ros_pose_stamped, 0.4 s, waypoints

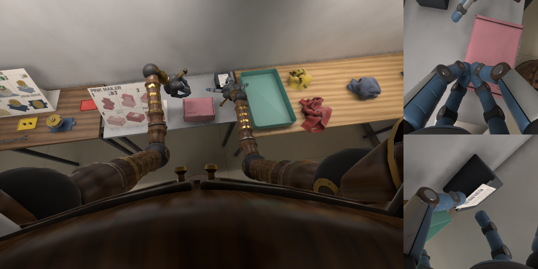R 825 -233 102, 79 7 -61, 61 5 79, 30, tips 0 -25 179, 146 0 157, 0 25 179, -144 0 159. L 721 49 200, 15 -56 -81, -54 -74 41, 3, tips 0 11 180, 11 0 181, 0 -11 181, -11 0 182. Base. Camera 94 -4 1043, 36 -2 -93, -6 -100 0
right_pose: {position: {x: 0.8246, y: -0.2329, z: 0.1018}, orientation: {x: 0.608, y: 0.662, z: 0.325, w: 0.294}}
right_gripper: {position: 0.0299}
right_thumb: {thumb_x: 0.0000, thumb_y: -0.0247, thumb_z: 0.1790}
right_index: {index_x: 0.1461, index_y: 0.0001, index_z: 0.1574}
right_middle: {middle_x: 0.0000, middle_y: 0.0248, middle_z: 0.1789}
right_ring: {ring_x: -0.1445, ring_y: -0.0001, ring_z: 0.1590}
left_pose: {position: {x: 0.7207, y: 0.0486, z: 0.2002}, orientation: {x: 0.919, y: -0.250, z: 0.156, w: 0.264}}
left_gripper: {position: 0.0027}
left_thumb: {thumb_x: 0.0000, thumb_y: 0.0114, thumb_z: 0.1803}
left_index: {index_x: 0.0108, index_y: -0.0003, index_z: 0.1813}
left_middle: {middle_x: -0.0002, middle_y: -0.0109, middle_z: 0.1812}
left_ring: {ring_x: -0.0110, ring_y: 0.0002, ring_z: 0.1816}
base: {forward: 0.0000, left: 0.0000, turn_left: 0.000}

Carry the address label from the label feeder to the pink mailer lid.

right_pose: {position: {x: 0.8508, y: -0.2303, z: 0.0800}, orientation: {x: 0.607, y: 0.663, z: 0.324, w: 0.296}}
right_gripper: {position: 0.0296}
right_thumb: {thumb_x: 0.0000, thumb_y: -0.0248, thumb_z: 0.1787}
right_index: {index_x: 0.1460, index_y: 0.0001, index_z: 0.1575}
right_middle: {middle_x: 0.0000, middle_y: 0.0241, middle_z: 0.1785}
right_ring: {ring_x: -0.1462, ring_y: -0.0001, ring_z: 0.1577}
left_pose: {position: {x: 0.7204, y: 0.0487, z: 0.2003}, orientation: {x: 0.918, y: -0.250, z: 0.155, w: 0.264}}
left_gripper: {position: 0.0000}
left_thumb: {thumb_x: 0.0000, thumb_y: 0.0058, thumb_z: 0.1775}
left_index: {index_x: 0.0018, index_y: 0.0008, index_z: 0.1761}
left_middle: {middle_x: -0.0008, middle_y: -0.0014, middle_z: 0.1761}
left_ring: {ring_x: -0.0019, ring_y: 0.0012, ring_z: 0.1765}
